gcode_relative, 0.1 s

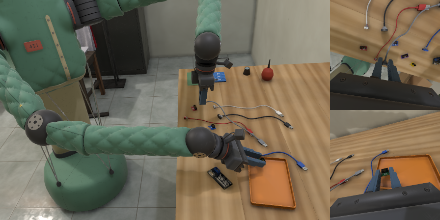R 1028 381 46, 42 76 -49, 87 -49 -2, 24. L 745 390 113, -4 -6 -100, 87 -50 0, 16. Camera 1389 -137 711, -69 39 -61, 54 83 -8

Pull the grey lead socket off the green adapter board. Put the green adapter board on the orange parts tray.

T1 G91 G1 X0.2 Y0.3 Z-6.2 A0.0 B0.0 C0.0 S0.0
T2 G91 G1 X-0.2 Y0.4 Z0.0 A0.0 B0.0 C0.0 S0.0
